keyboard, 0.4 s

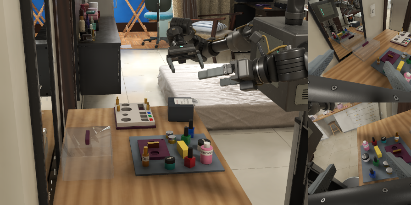R 140 464 1695, 21 41 -89, -98 11 -18, 110. L 163 333 1102, -80 32 50, 59 38 71, 110. Base. Camera 1577, 0 34 94, 100 -1 0

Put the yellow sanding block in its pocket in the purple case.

R> a12 f54 s77 i10 q2 j4 x61
